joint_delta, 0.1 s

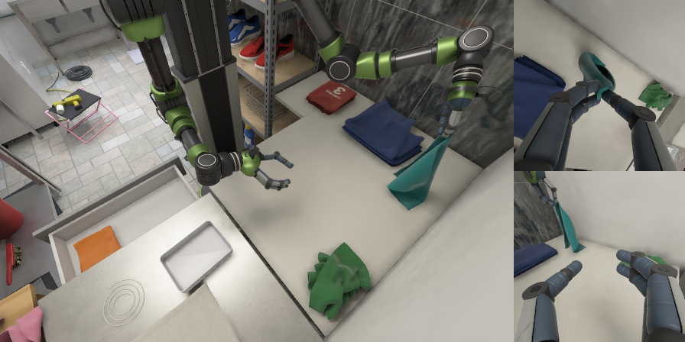R joints 8 -18 115 81 -88 15, 477 -67 1101, 77 60 -20, 61 -79 0, 49, tips 0 -34 145, 12 33 147, -12 33 147. L joints 26 36 83 55 -98 104, 689 382 1166, 30 -12 -95, 40 -88 24, 0, tips 0 10 146, 12 -6 148, -12 -5 147. Torso joints 769. Base. Camera 757 -376 1710, -46 33 -82, 61 80 -2

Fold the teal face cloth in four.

R515498479509481468501t500500500i500500500 L486467594526497555500t500473484i500523487m500521489 B500500500
